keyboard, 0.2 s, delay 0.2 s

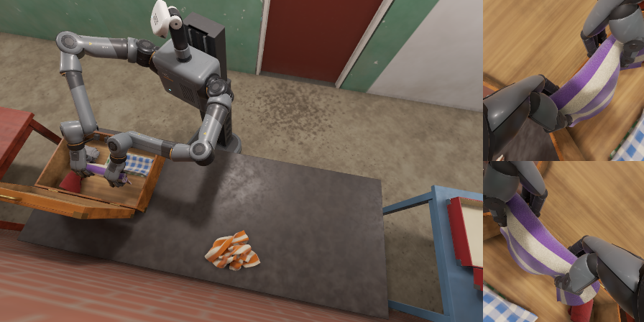R -697 1049 391, 0 100 -4, -6 -4 -100, 18, tips 17 28 123, 25 63 125, 6 63 124, -14 58 121. L -554 1046 350, -1 100 -3, 48 3 88, 18, tips 17 -29 124, 25 -62 125, 6 -64 124, -14 -58 121. Base. Camera 1999, 2 92 39, 100 -3 0

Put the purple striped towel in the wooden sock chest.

R> a11 f16 s7 q1 x1 L> a10 f17 s4 q1 x2
